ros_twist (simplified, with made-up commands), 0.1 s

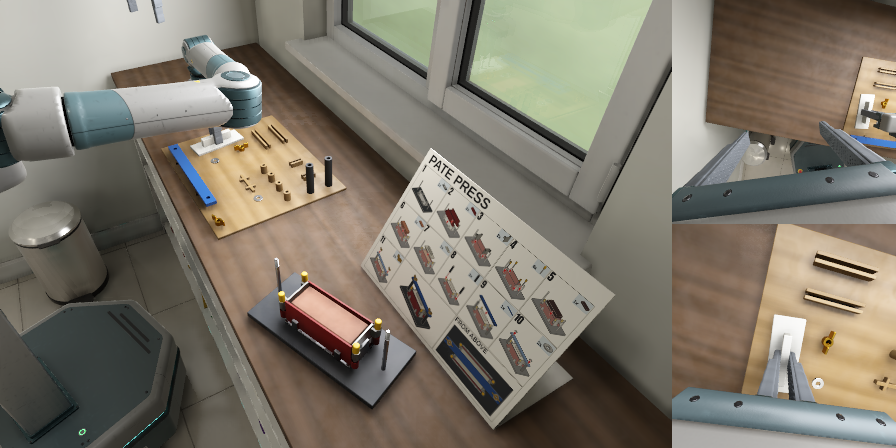R 613 -73 28, 0 0 -100, -19 -98 0, 13. L 675 258 291, 0 0 -100, 0 -100 0, 128. Base. Camera -72 -1119 795, 56 48 -68, 65 -76 0

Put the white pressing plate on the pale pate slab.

right_twist: {linear: {x: -0.006, y: -0.021, z: 0.088}, angular: {x: 0.02, y: 0.01, z: -0.09}}
right_gripper: {position: 0.000}
left_twist: {linear: {x: 0.000, y: 0.000, z: 0.000}, angular: {x: 0.00, y: 0.00, z: 0.00}}
left_gripper: {position: 0.128}
cmd_vel: {linear: {x: 0.000, y: 0.000}, angular: {z: 0.00}}
